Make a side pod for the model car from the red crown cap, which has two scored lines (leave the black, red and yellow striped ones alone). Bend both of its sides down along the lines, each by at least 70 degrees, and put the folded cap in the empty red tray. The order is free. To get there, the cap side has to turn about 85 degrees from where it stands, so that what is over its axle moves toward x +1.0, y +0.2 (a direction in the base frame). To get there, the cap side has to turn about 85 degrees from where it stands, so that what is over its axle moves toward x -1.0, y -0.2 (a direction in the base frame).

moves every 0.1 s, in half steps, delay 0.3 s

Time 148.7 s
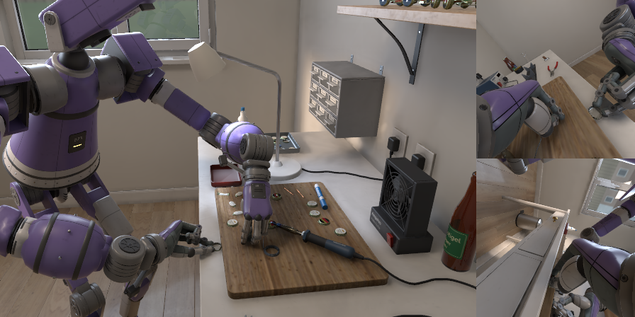C523 R482634436591536522479494598000t514538624i516559626m507544569r490541561e381584394 L506629435490599493489506599000t515452615i525454624m504454622r490458560e485595530

hold
hold
hold
hold
hold
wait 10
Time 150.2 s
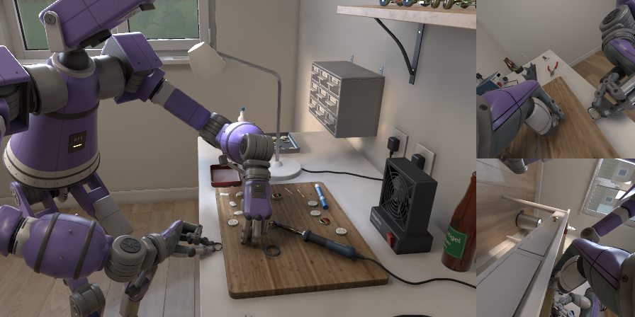C523 R483634436591536522479494598000t514538624i516559626m507544569r490541561e381584394 L506629435490599493489506599000t515452615i525454624m504454622r490458560e485595530

hold
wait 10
R523504502497502512500
R525502503495502524500
R525502503493500528500
R527504504493500528500
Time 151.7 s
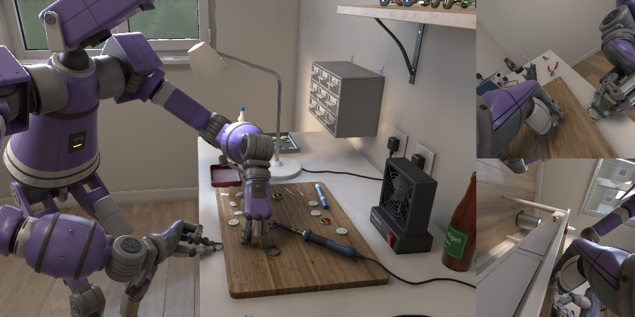C523 R483634436590539521479495598000t514538624i516559626m507544569r490541561e382583394 L506629435490599493489506599000t515452616i525454624m504454622r490458560e485595530

R527504504494502531500 Lm499493503
R530506503494502531500
R528508502495500520500
hold
hold
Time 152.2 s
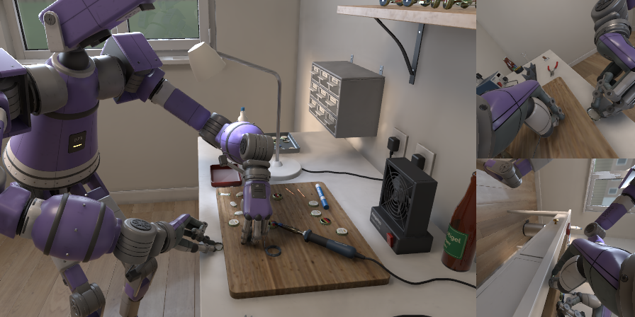C523 R483634436578559519481494598000t515537624i516559626m507544569r490541561e391570392 L506629435490599493489506599000t515452616i525454624m504454622r490458560e485595530

R523514502500502500500
Rr500500501
hold
Li503493502
hold
hold
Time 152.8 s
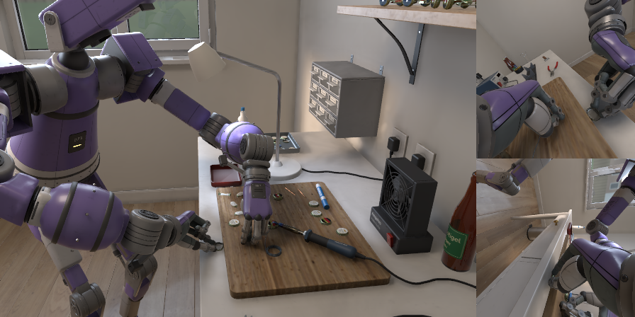C523 R484634436575564518481495598000t515537624i516559626m507544569r490541562e392568392 L506629435490599493489506599000t515453616i526453625m504454622r490458560e485595530

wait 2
L497550507
L497552507
L497554507
L495556506
R523514502
R526514501
R528514502499502506500
R531514504498502513500
R533514505495500520500
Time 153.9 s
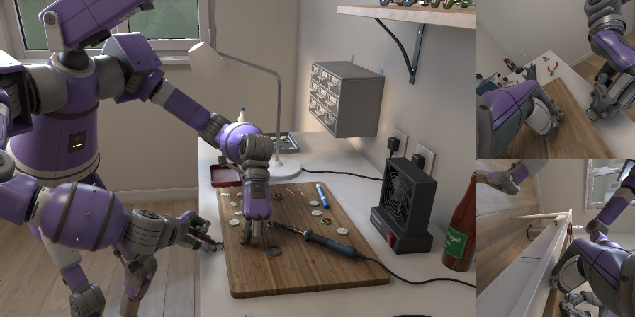C523 R484634436574564518481495598000t515537624i516559626m507544569r490541562e392568392 L506629434490599492489507599000t515453616i525454624m504454621r490458560e485596530

R534516503494500526500e560468527
R534516503494502531500
R534520503492502530500
R534522503492502530500m500500501
R531524504493502528500
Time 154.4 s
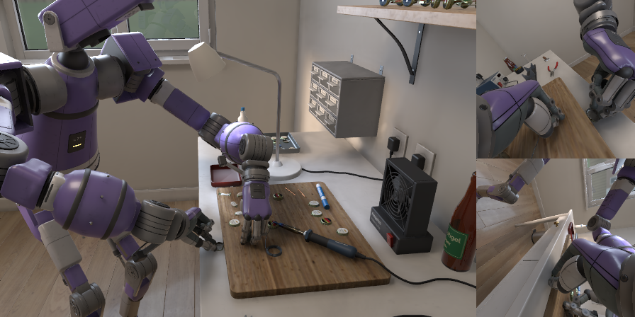C523 R485633436559579515482495598000t516537624i516560626m507544569r490541562e401559395 L506629434491599492489507599000t514453616i525454624m504454622r490458560e485596530

R528526502496502518500
hold
Ri502490497
R516532499
R516530499
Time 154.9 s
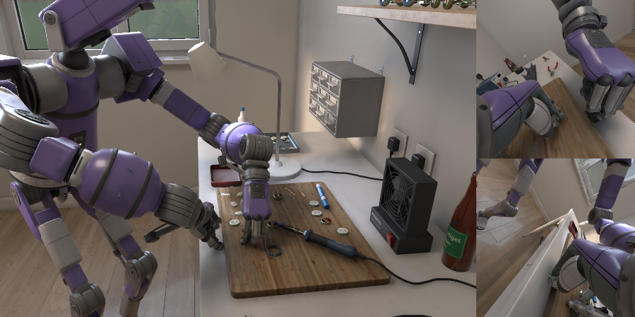C523 R486632437546588512483495598000t517538623i515560626m507544570r490541562e410554400 L506629434491599492489507599000t514453616i525454624m504454622r490458560e485596530

R512524499 L498552508
R508518502 L500546509
R506512501 L503540508
R504508500 L505532509m499494504
R503502499 L507526508
R501496498501500498500 L507518508
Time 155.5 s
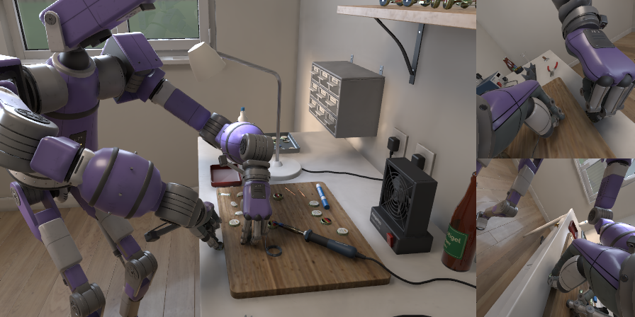C523 R486632437546588511483496599000t517538624i516559626m507544570r490541562e409553400 L506629435490599493489506599000t515453616i526453625m504453622r490458560e485595530

R493494497502500486500 L508514506
R484492497506500474500t500504499i500495498 L508512506
R473494496507498468500t499496501i499503501m500499505r500499504 Lt495507503
R469500496508498464500t500502500i500497499m500499504 L503512504
R469506496508500464500t501509497i502490496m500500499r499500500 Lt495506503i500499501
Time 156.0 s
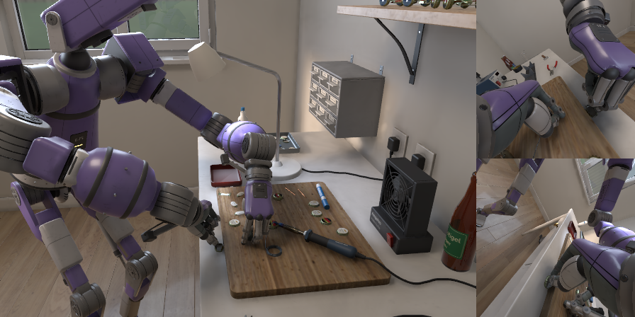C523 R485630436554583513483496598000t515541623i517553624m507544570r490541562e403553396 L507629436489599495489504599000t515453616i527449626m504453623r490458560e485595530

R469512494508500464500t500498501i500502501m500500501r500500501 Li499500500
R478514496509500462500 Li498501500
R486514498507500466500
R492510498503500479500r500500501 Li498502499m500496502
R498506499502500492500 Li498502500
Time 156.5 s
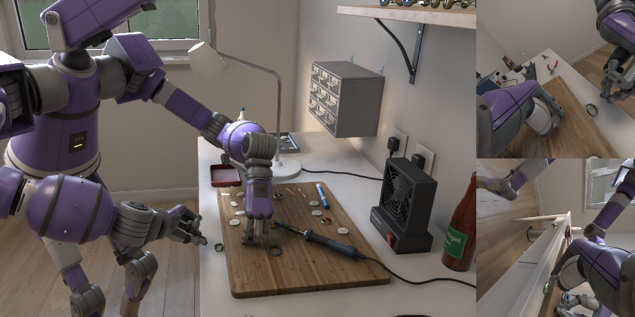C523 R478630436578559518481495598000t515540624i517555625m507543573r490540565e384567389 L507629436490599495489504599000t514454617i527448626m503452623r490458560e485595530

hold
hold
hold
L501502498500500500500i499502500
R501500498
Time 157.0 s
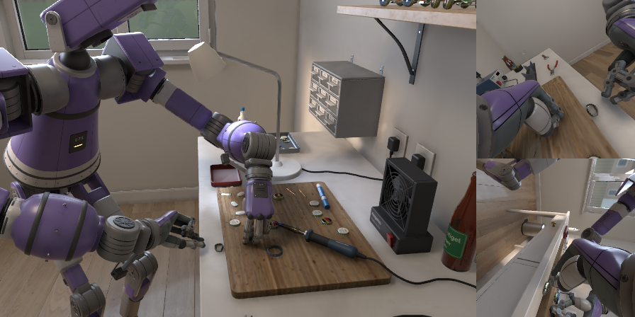C523 R477631435584551519481495598000t515538624i516556626m507543574r490540566e379572389 L507629435490599495489504599000t514455618i525450626m504452623r490458560e485595530

R501500498
hold
hold
R511508501502512492500t500502500i500497500 L503504504
R522514500505520485500t500505500i500495500 L502506505502500501500
R521518499504516482500 L502512505m499496502
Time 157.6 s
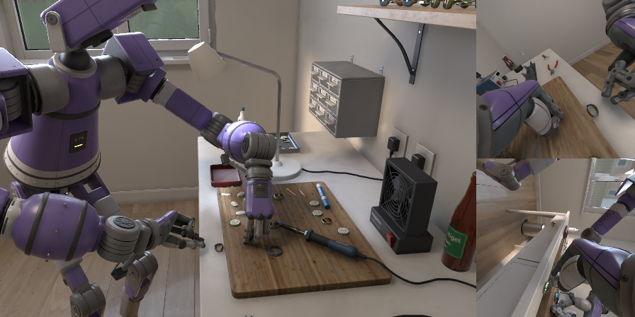C523 R477631435584551518481495598000t515538624i516556626m507543574r490540566e379572389 L507629435490599495489504599000t514456618i524451625m504452623r490458560e485595530

R515516501502506481500t501510497i502489496m500500499r500500499 L500520504
R511514501501502483500t503524489i505474488m500500497r500500497 L498526504i499500500
R509510500502500486500t502518493i503481492 L497532505
R506506501t501509497i501490497m500500497r500500497 L496540505m499495503
R505504498t501502499i500496499m500500497r500500497 L494544504
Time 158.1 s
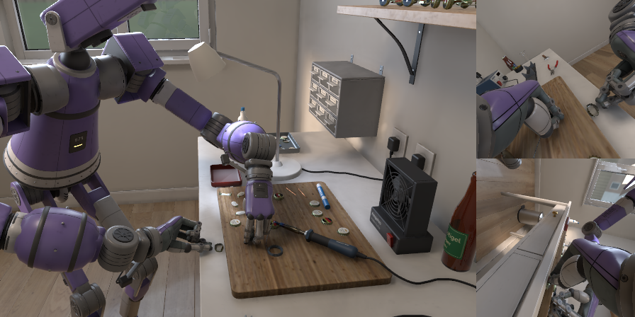C523 R482634435592536512490494599000t514543624i517551626m507543572r490540564e376583393 L507629435490599494489505599000t513457618i523453625m503452622r490458560e485595530

Rm500500497 Lt498503500
Rm500500497r500501498 L495544506
Rt501504498i501496499m500501498
Rm500501499 Lm499494504
hold
Ri501497499m500500501
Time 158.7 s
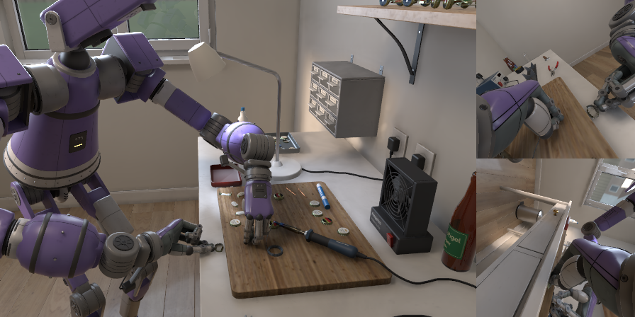C523 R482634435593534512489494599000t514541624i517552626m507544567r490541560e376586394 L507629435491599493489506599000t512459618i522454624m503453622r490458560e485595530

Lt499502501
Lm499493504
Rt500504499
hold
hold
Rt501504498i500499499r500500501
Rm500500501
hold
Rr500500501
hold
Rr500500499
Rr500500499 Li501497501m498492504
Rm500500499
Lt500503501
Rt500504499
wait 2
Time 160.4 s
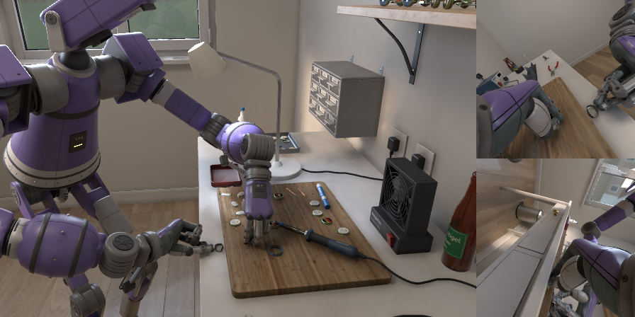C523 R482634435593534512489494599000t514538623i518549625m507544568r490541560e376586394 L507629435490599492489506599000t512460618i522455624m503453622r490458560e485595530

hold
Ri500501500
Rt500504498
hold
hold
hold
Lm499493504
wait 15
Lt500501500
hold
hold
hold
Rt500503499
hold
hold
Lt500501501m499494504
Li501497501
hold
hold
hold
hold
hold
hold
hold
hold
hold
Rt500504499
hold
Ri501502500
hold
R503502499506502501500
R504504500514506502500i500501500
R504504500519508502500
R505504498523508502500 L496544509
R507504499517506501500i500502500
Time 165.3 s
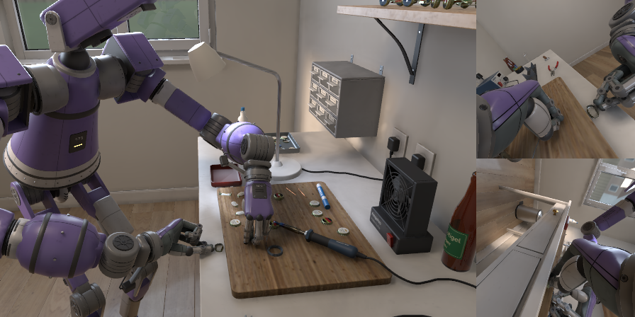C523 R482634435593534512491489599000t514538623i519549625m507544568r490541560e376587395 L507629435491599493489506599000t512461618i522455624m504453622r490458560e485595530

R509504500i500502500
R512504499t501513495i501493496m500500501
R512506499t503527488i504479488m499500500 L494548508
R513506500t506539478i507466476m500500498r500501498 L492550507
R513508500t507539478i507466475m500500497r500501497
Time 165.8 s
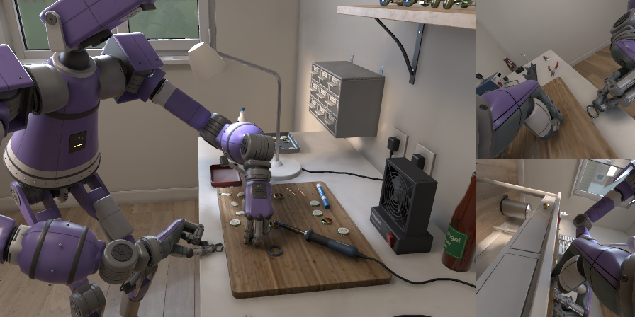C523 R484634435593534512495478597000t514539623i519549625m507544568r490541560e375590397 L507629435491599492489506599000t512461618i522455624m504453622r490458560e485595530

R520506501t509536480i508467477 L491552509
R519512498t510524486i505478484m500500497r500501498 L491552509
R512516493501502503500t510522487i504483487m500500498r500501498
R512516494
R512516497i504482486
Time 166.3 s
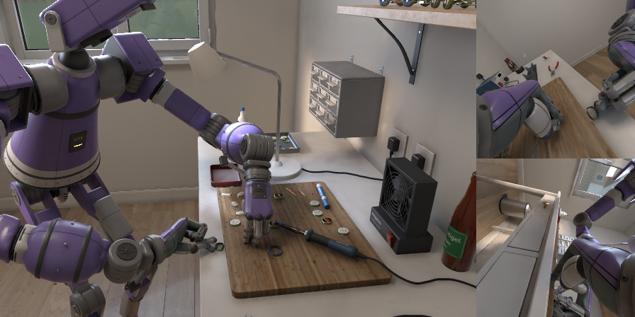C523 R486633436594533512495478597000t509557616i520533616m506545566r490542557e378591397 L507629435491599492489507599000t512461618i522455624m504453622r490458560e485596530

Rt510521488m500499498
R511516496
Rt508514493i503489493m500500497r500501498
Rt507507497i502497498m500500497
R508516497t506499501i500504503m500500497r500501498 Li502496501
